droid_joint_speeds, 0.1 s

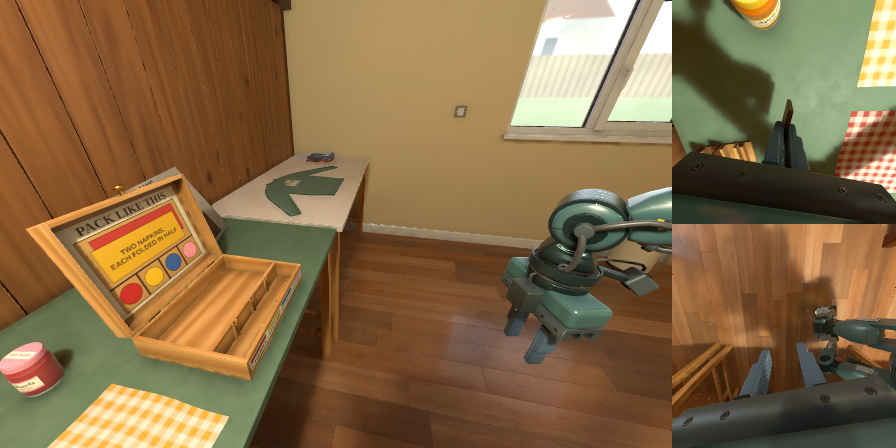R joints -23 126 20 124 -64 67 -48, 358 -300 173, -1 1 -100, -100 0 1, 36. L joints 99 122 -96 99 -96 93 -51, 164 641 101, -3 1 -100, -45 -89 0, 5. Torso joints 351. Base. Camera 121 -3 508, 88 -3 -46, -4 -100 0

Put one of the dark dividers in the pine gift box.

[0.01, 0.00, 0.00, 0.01, 0.00, 0.00, 0.00, 0.67, -0.11, -0.21, 0.04, 0.60, 0.07, 0.00, 0.23, 1.00, 0.001, 0.000, 0.000, 0.00]
